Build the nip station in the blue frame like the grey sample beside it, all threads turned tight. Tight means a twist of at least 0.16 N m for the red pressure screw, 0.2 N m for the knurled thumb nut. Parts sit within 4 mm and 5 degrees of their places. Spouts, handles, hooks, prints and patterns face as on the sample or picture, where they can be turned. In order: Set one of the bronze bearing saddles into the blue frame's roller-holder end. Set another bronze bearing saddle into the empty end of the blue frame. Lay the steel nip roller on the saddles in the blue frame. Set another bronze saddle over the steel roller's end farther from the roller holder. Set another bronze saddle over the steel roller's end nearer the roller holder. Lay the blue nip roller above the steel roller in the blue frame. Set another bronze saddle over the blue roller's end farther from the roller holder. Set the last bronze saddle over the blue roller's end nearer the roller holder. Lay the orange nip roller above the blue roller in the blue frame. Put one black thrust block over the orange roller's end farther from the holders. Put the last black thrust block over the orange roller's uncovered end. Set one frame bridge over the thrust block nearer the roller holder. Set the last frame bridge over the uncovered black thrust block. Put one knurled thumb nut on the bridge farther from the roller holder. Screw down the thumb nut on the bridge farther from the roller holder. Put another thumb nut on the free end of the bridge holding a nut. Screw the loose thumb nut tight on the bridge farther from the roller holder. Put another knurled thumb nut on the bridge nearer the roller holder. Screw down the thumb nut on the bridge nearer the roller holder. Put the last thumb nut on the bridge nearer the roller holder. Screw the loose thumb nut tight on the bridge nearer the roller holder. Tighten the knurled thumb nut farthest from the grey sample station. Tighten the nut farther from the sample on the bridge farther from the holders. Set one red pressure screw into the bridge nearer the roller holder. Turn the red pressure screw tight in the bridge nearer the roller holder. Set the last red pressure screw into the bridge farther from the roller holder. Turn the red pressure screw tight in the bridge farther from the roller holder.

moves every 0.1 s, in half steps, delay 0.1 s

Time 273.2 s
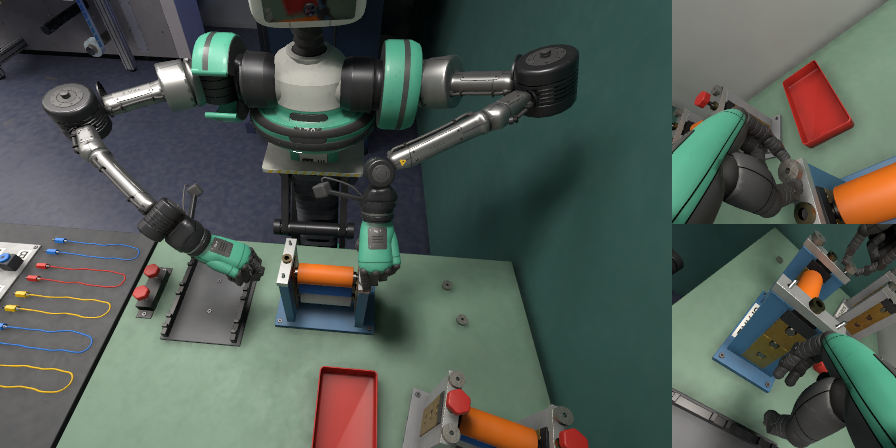C552 R449674349500600500600500490034t515522624i524571625m506571625r490540566l479539560e367611406 L516659338501600501509499600010t516470624i515435625m506455563r490457556l478458551e594583393

L500498500499582502500t499494498i501507498e515486532
L498498499499574502500t499495499i501505499
L498496499499570502500t498496499i500504499m500500501r500501501
L501498498499568502500t499496499m500500502r500501502l501501501
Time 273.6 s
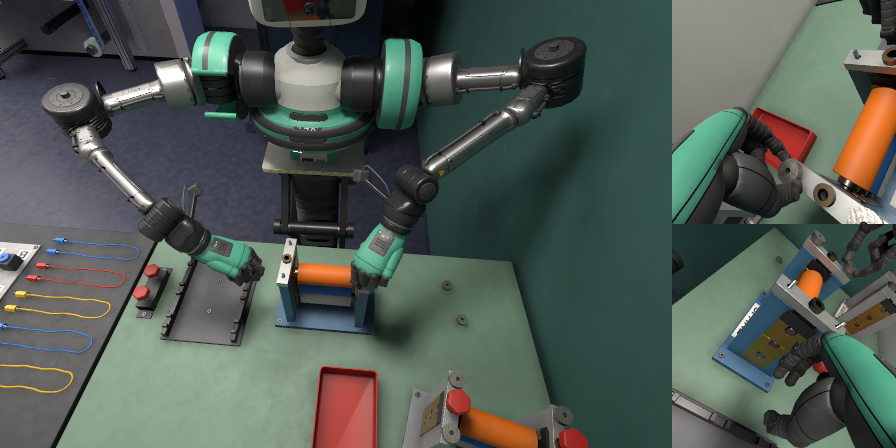C552 R448674349500600500600500490034t515522624i524571625m506571625r490540566l479539560e367611406 L516659338501600501567499574011t516471624i515435625m506455563r490457556l478458551e599583400

L503498497499568502500i500503499
L501498498500566500500t500498500i501501500m500500501r500499500l500500501
L500500500500560500500t500501500i501500500m500500499r500499499l500499499e487510475
L500500500500540500500i500499500
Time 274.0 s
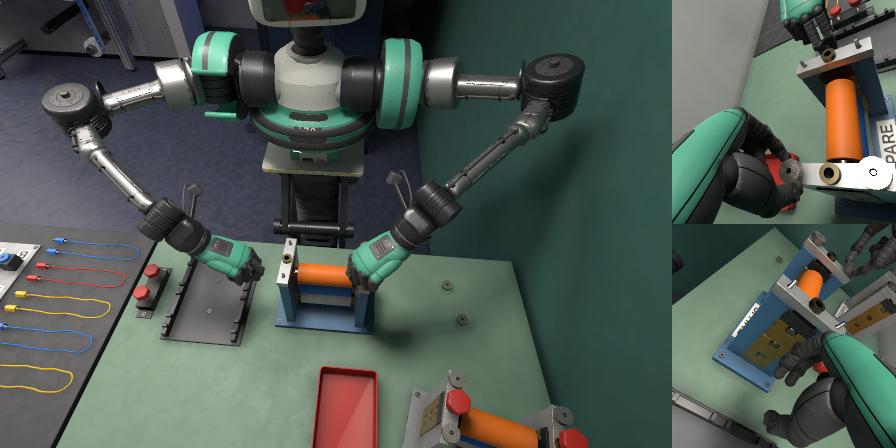C552 R449674349500600500600500490034t515522624i524571625m506571625r490540566l479539560e367611406 L516658338500600500594500533012t516471624i515434625m507455565r490458558l479459552e600590397

Lt499502500i500499500r500500499l500500499e489490491
L502498489500504500500t499502500i500498500m500500499
L505498473t499499500i500502500m500501508r500502507l501502506
L504502474t499494499i500505499m500501511r500503509l501502508
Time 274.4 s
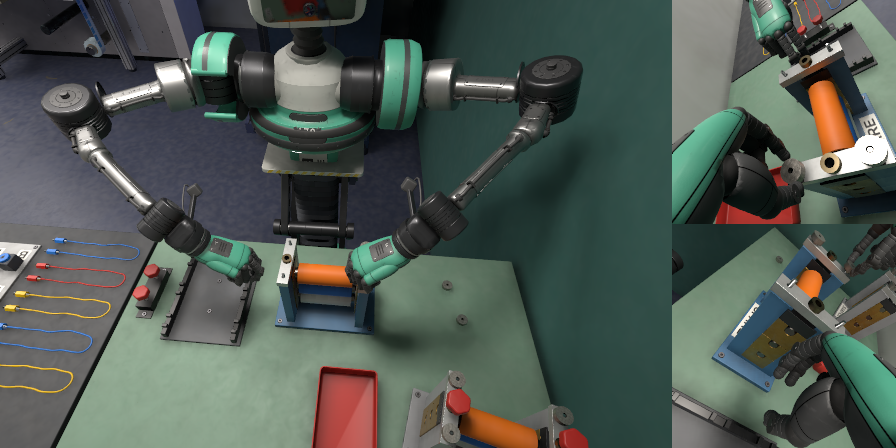C552 R448673349500600500600500490034t515522624i524571625m506571625r490540566l479539560e367611406 L516658336500600500599500516015t516474625i516433626m507455563r490457556l478459551e598589395

L504502483t500488497i501510497m500500507r500502506l501501505
L501500493t500499500i500501500m500500504r500500504l500500503
Lt500497499i500503499m500500501r500500501l500500501
Lt500505501i499495501m500500502r500500502
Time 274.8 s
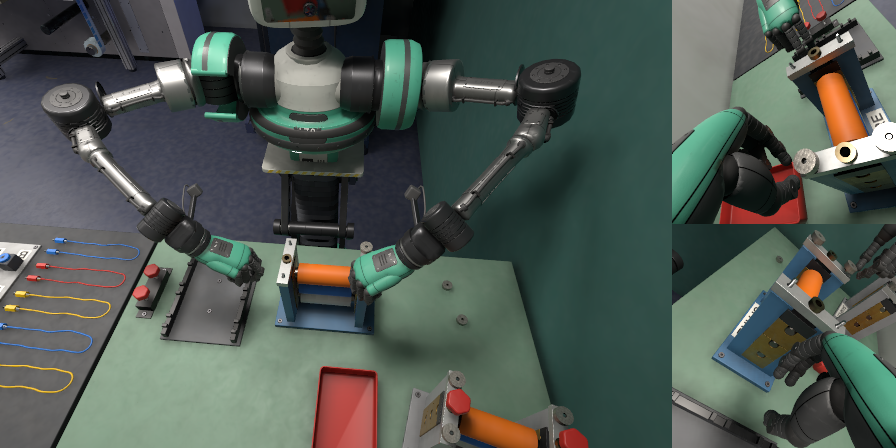C552 R448674349500600500600500490034t515522624i524571625m506571625r490540566l479539560e367611406 L517659332500600500599500516003t515466623i516440624m507456572r490460564l479461558e597589392

Li499498501l500500501
L503500500
L513500503
L525500511
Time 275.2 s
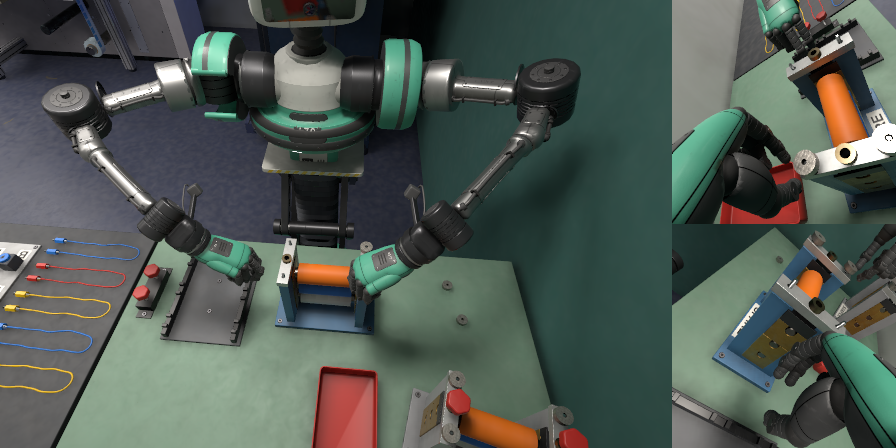C552 R448674349500600500600500490034t515522624i524571625m506571625r490540566l479539560e367611406 L517658332500600500599500516009t515470624i515436625m507457574r490460566l479461560e597589393

L516500540
L497500571
L469502566
L454500529i502515498
